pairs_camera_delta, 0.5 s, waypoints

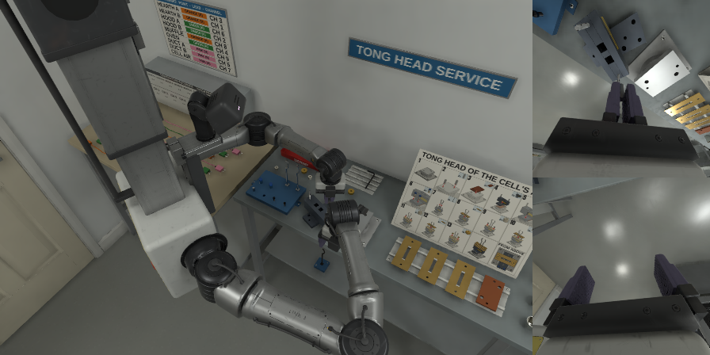R 217 212 1148, 8 67 74, 82 38 -43, 94. L 220 70 1350, 8 67 74, 99 1 -12, 9. Base. Camera 1215, -8 -67 -74

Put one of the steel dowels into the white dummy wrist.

R: position x=+0 y=+0 z=+0 rotation rx=+0.1 ry=+0.0 rz=+0.0 | L: position x=+72 y=+62 z=+15 rotation rx=+0.1 ry=+0.4 rz=-0.4 grip=-9 | base forward=+0 left=+0 turn_left=+0.0
